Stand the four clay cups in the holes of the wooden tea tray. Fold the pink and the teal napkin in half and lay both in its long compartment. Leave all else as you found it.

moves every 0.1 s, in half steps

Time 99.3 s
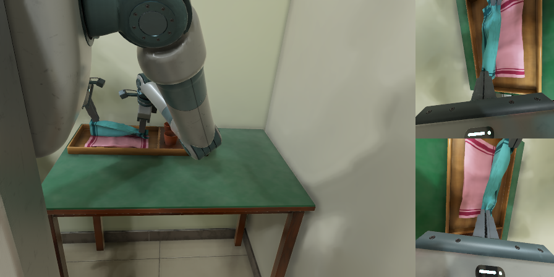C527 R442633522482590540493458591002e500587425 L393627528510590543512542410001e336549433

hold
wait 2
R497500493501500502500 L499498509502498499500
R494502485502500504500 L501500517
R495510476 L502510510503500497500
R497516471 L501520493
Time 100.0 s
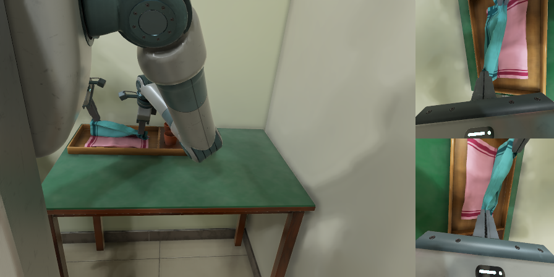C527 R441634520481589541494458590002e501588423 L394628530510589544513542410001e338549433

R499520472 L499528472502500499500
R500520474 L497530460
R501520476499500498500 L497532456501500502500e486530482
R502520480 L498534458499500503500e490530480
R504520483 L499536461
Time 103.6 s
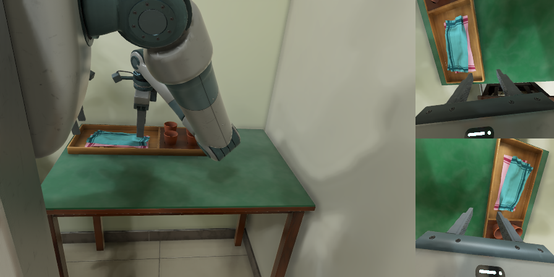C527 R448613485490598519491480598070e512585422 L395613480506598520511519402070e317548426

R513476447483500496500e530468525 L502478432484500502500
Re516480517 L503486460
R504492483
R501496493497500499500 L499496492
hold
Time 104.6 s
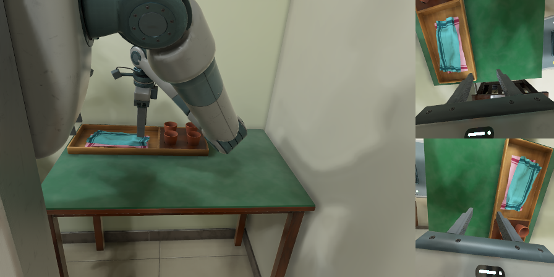C527 R450611480492599513490486599070e517581425 L395611474505599514511514402070e316547426

hold
hold
hold
hold
hold
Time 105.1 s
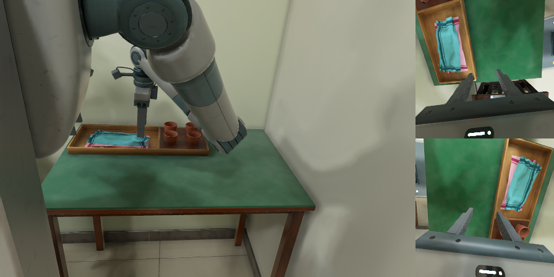C527 R450611480492599513490486599070e517581425 L395611474505599514511514402070e316547426

done
